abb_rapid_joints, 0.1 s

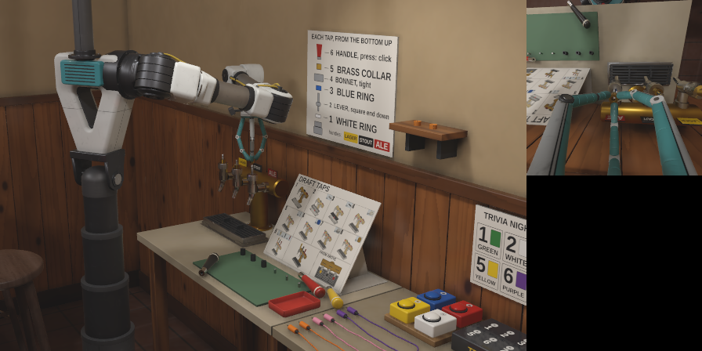R joints 69 37 -68 94 76 -104 25, 600 -205 307, -8 -4 -100, 88 48 -9, 14, tips 0 -14 199, 10 6 199, -12 8 199. Torso joints 528. Base. Camera -1596 -1309 882, 87 42 -25, 43 -90 0
MoveAbsJ [68.8,37.2,-68.1,94.5,75.7,-104.1,24.6], vmax, fine, tool0;
g_MoveTo 14.3;
Set_thumb [0.0,-14.3,199.3];
Set_index [10.1,6.3,199.3];
Set_middle [-12.4,7.6,198.9];
Set_torso [528.1];
Set_base [0.0,0.0,0.0];

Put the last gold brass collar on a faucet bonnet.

MoveAbsJ [67.7,37.1,-68.5,94.3,74.8,-103.0,24.5], vmax, fine, tool0;
g_MoveTo 0.3;
Set_thumb [0.0,-11.1,198.3];
Set_index [5.0,3.7,197.6];
Set_middle [-6.5,4.5,196.7];
Set_base [-0.1,0.2,0.0];
